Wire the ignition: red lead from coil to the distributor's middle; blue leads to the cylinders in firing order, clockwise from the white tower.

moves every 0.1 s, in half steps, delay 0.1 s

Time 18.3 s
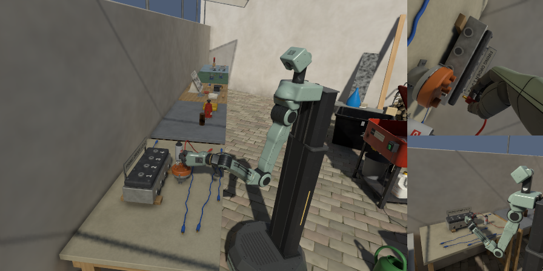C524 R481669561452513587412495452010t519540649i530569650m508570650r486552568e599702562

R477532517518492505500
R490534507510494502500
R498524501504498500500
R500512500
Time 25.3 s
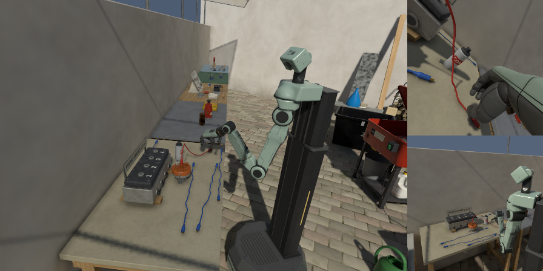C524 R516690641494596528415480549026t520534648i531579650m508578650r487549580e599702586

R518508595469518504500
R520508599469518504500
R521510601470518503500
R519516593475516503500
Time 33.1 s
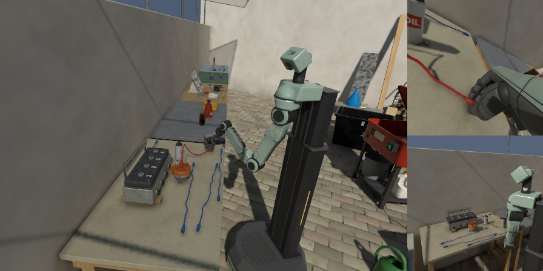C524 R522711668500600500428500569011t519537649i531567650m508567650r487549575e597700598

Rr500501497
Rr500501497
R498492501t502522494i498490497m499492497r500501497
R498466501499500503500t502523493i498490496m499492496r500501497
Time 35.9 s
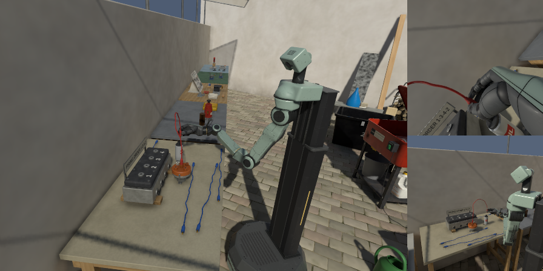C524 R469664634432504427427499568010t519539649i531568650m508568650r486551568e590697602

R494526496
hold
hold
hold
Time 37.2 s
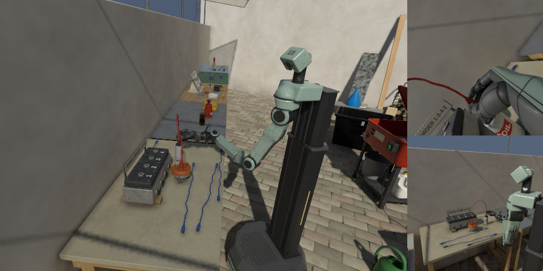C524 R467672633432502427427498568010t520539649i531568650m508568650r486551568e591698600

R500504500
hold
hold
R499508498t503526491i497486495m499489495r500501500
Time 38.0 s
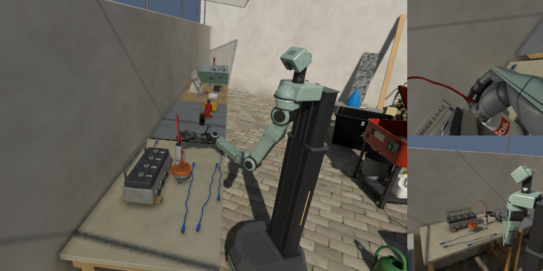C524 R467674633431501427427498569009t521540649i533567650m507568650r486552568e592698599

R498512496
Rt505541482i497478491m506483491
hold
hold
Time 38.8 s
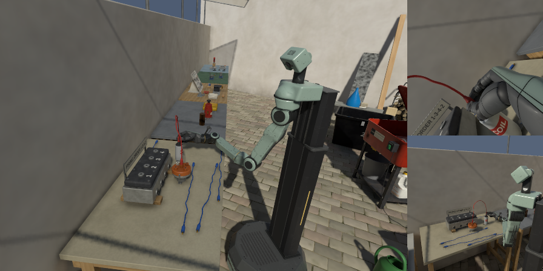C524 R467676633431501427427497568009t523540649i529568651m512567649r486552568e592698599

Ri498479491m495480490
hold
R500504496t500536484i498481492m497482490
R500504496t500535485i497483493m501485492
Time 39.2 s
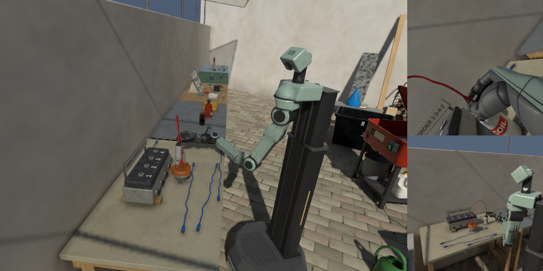C524 R467676633431501427427497569009t523540649i531568651m505567650r486552568e592698599

R500500496t500534486
R498494496t499533487i496484494
Rt500532487i497485494
hold
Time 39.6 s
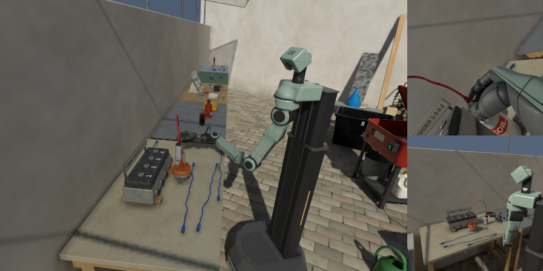C524 R467676633432501427427498568009t523539649i531568651m508567650r486552568e592698599

hold
R500498496t500523492i498490496m499490495
R501500497t500507498i499497499m500497499
Rt500499500i500501500m500501500
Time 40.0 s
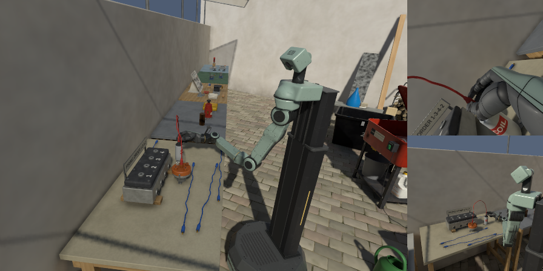C524 R467676633432501427427498568010t523539649i532568651m508568650r486552568e592698599

R502500499
R515496513i500501500
R530488530t500500499m500500499
R540466543505498497500t500497500i499503500m500503500r500500501
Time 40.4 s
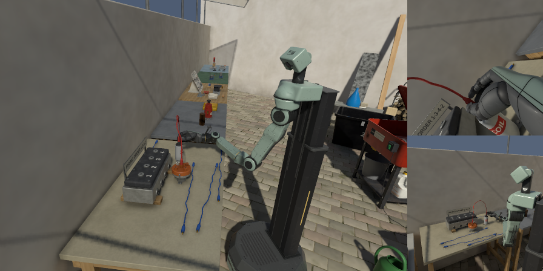C524 R469675635432501427427498568013t523538649i532569651m508569650r486552568e592698599

R541446540514494493500t498495499i499508499m500507500r500498505
R533436524524492489500t497495500i499509500m500509501r500497508
R523436502530490488500t497498499i500506499r500497508
R514442482532488487500t498500500i500503500r500499506
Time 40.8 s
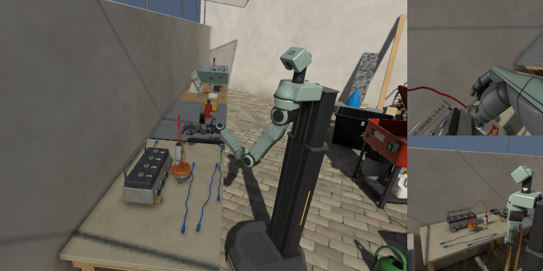C524 R478664642435515425424494565025t521533649i531577650m508577650r487549574e591696606

R511450471531486486500m500501500r500500504
R513464461531486486500
R514478456532486487500
R514494456532488487500
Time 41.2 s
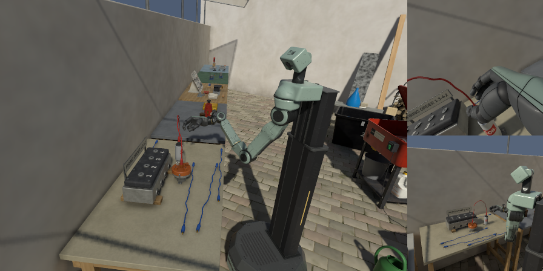C524 R481656635445539426417488555027t520533649i531579650m508579650r487549579e586692611

R515504457531488486500
R514512460531486486500
R512520465531486486500
R510526469531488486500
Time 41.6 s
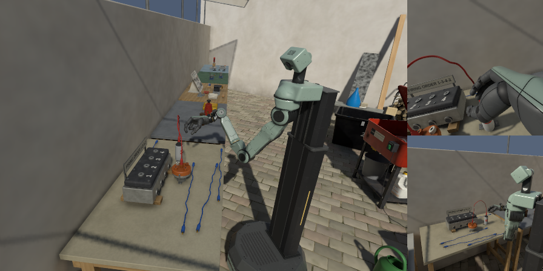C524 R485658626457561434411485544027t520533649i531579650m508579650r487549579e583691611

R506530471531488486500
R503534474532488487500
R501536479532488487500
R500538482531488486500
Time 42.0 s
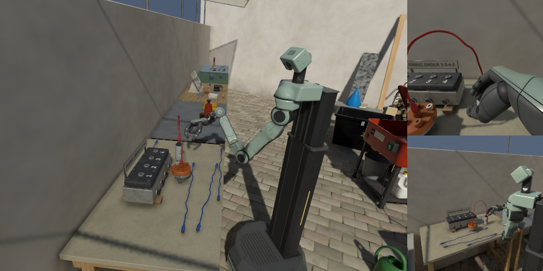C524 R487667621469579447407485532027t520533649i531579650m508579650r487549579e580691608

R499540483531488486500
R499542483531488486500
R499544483531488486500
R499548483533488485500
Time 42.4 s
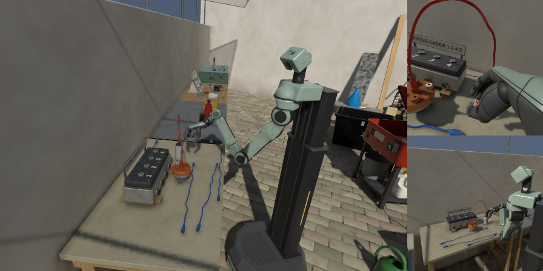C524 R487676618482592465403489520027t520533649i531579650m508579650r487549579e577691604

R497550484533488486500
R497552484530488488500
R498554486527488487500
R499550487525490488500
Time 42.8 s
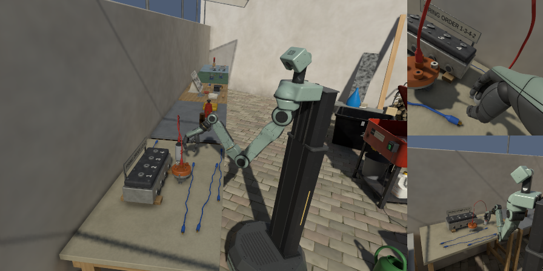C524 R487688616494599487401495509027t520533649i531579650m508579650r487549579e576692597

R499546489521494492500
R499538494514496496500
R500530496
R500516500
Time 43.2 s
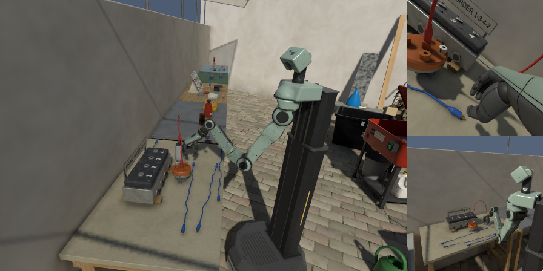C524 R487697614500600500400500504027t520533649i531579650m508579650r487549579e578695592

hold
R500500500
hold
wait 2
R507512492
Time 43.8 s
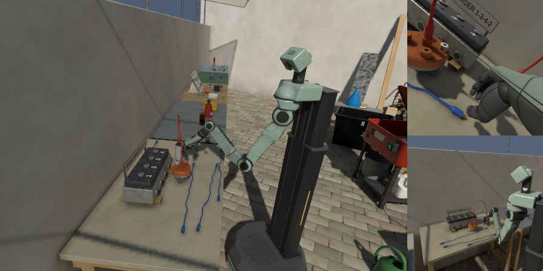C524 R487699614500600500400500504027t520533649i531579650m508579650r487549579e579695591

R517526483
R521534479
R521536479502502499500
R515536484
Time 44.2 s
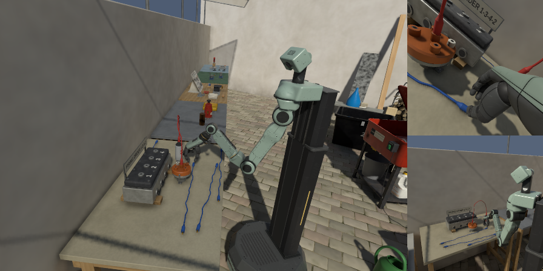C524 R491704611500600500400500504027t520533649i531579650m508579650r487549579e584698589

R507532492
R503524496
R502516499
R500508500
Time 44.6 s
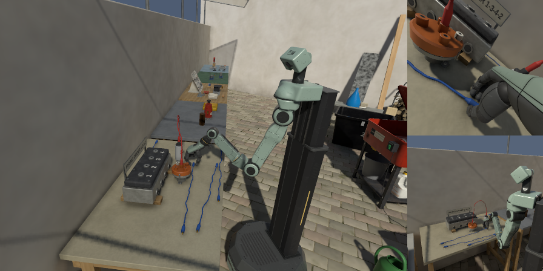C524 R492711609500600501400500505027t520533649i531579650m508579650r487549579e589700586

hold
Ri500499500
Rt500502500i500497500m500497500
Rt500505500i500494500m500494500
Ri500494500
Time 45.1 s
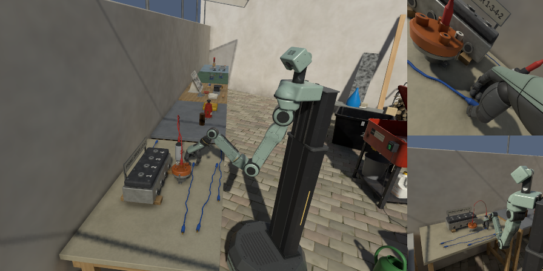C524 R492711609500600500400500505025t520533649i531578650m508577650r487549579e590700586

Rt500506500i500494500m500494500
Rt500506500i500494500m500494500
Rt500507500i500494500m500494500
Rt500508499i500493499m500494499
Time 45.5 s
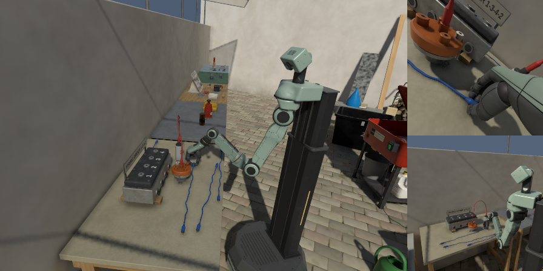C524 R492711609500600500400500505015t520536650i531570650m508569650r487549579e589700586

Rt500505498i500498499m500498499
Rt500510497i499497499m499497498r500500499
Rt501515495i498496498m499495497r500500496
Rt501518495i498494498m499494497
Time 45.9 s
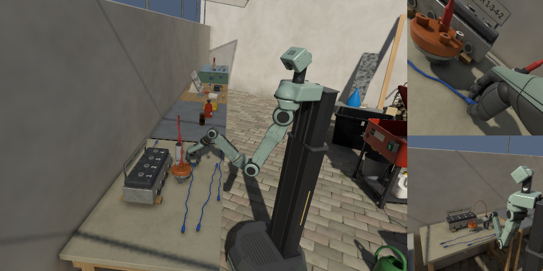C524 R492711609500600500400500505012t520537649i531568650m508568650r487549579e589700586

Ri499493498r500500496
Rr500500497
Rr500500497
Rr500501497
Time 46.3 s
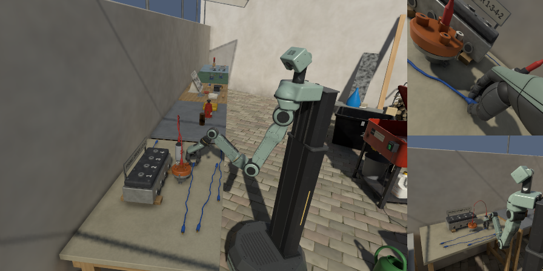C524 R492711609500600500400500505011t520538649i531567650m508567650r487549574e589700586

R500500500t501518495i498493497m500493497r500501497
R500480500498500501500t502522493i498491496m500491496r500501497
R501454497495502504500i498490496r500501497
R504438494490510511500
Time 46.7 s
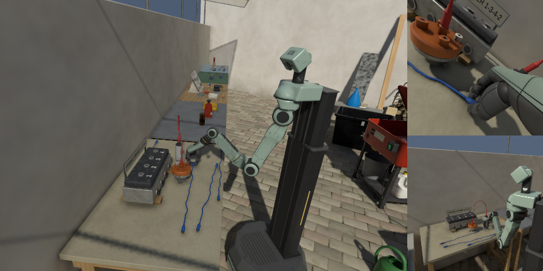C524 R492708609500600499400500505010t520539649i531568650m508567650r487550570e589700586

R506440489483518517500r500501498
R508446483481520520500
R509452481482520522500
R509456481480520523500
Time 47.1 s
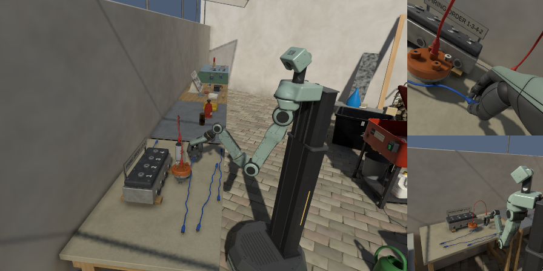C524 R493695606485598488403488519010t520539649i531568650m509567650r486551567e590700587

R510460480479520521500
R509462478479520521500
R507466477480520523500
R507470477480522523500
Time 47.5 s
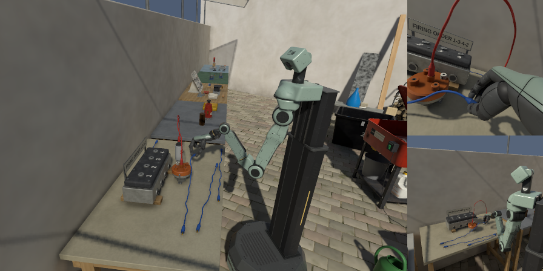C524 R494686601467592477410476536010t520539649i531568650m509567650r486551567e597702584

R506470475480522523500
R503472474480520523500
R501474475480520523500
R501476473480522523500
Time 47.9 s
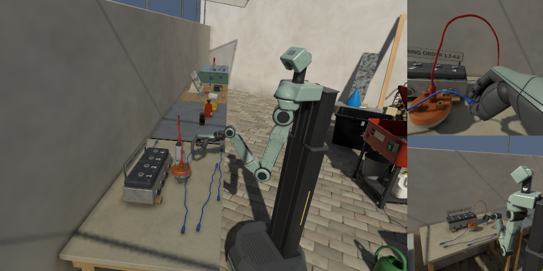C524 R494679595448580471422469554010t520539649i531568650m509567650r486551567e606704579

R500476471480522523500
R499478470480520523500
R497480470480520523500
R494482469480520523500
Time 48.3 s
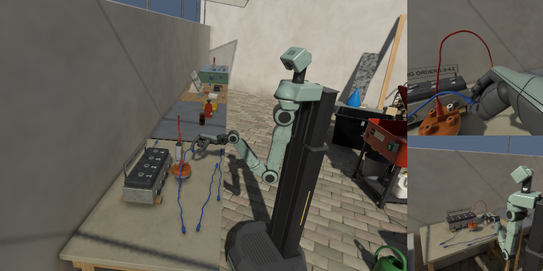C524 R494673589431565469438467571010t520539649i531568650m509567650r486551567e616705575

R492484468480520523500
R490486465480522523500
R489488463480522523500
R489488463480520523500
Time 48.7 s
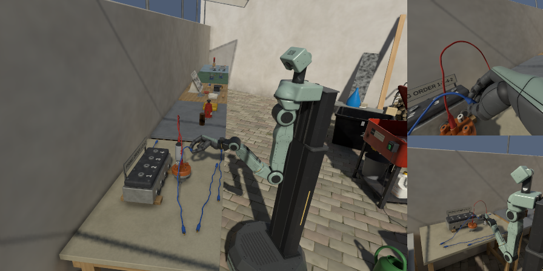C524 R491669582416548473456470584010t520539649i531568650m509568650r486551567e623705574

R488490461479520521500
R488492459479520521500
R487496458480522523500
R485504454478522524500
